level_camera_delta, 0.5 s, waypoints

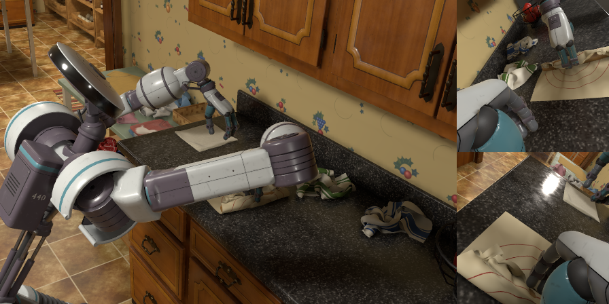R 147 1010 1570, 9 99 -14, -49 16 86, 28, tips 21 33 153, 30 81 154, 6 81 154. L 19 920 1863, 0 100 0, -89 0 46, 45, tips 21 -26 153, 30 -91 155, 6 -91 154. Base. Camera 1957, 3 47 88, 100 -6 0

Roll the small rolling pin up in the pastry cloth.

R526505471485493491486t501505499i500497500m500499500 L501500500500500500501t500500500i500500500m500500500
